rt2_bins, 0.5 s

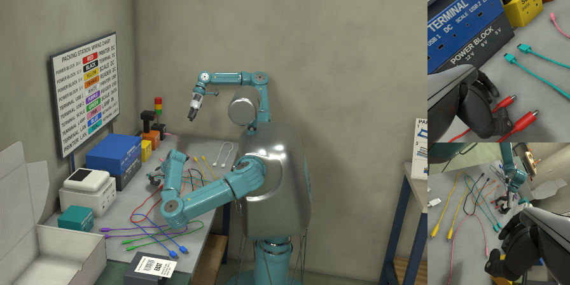R 481 -332 199, 26 0 -97, 0 100 0, 12, tips 17 28 106, 17 66 108, 6 44 74. L 533 35 1, -4 -17 -99, -97 24 -1, 13, tips 17 -27 106, 18 -66 108, 6 -44 74. Base. Camera 3 1690 974, 16 -90 -40, -98 -19 4

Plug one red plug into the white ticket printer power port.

0 128 128 128 128 128 128 223 128 128 128 128 128 128 128 128 128 130 127 125 128 128 128 221 128 128 128 128 128 128 128 128 128 128 128 128
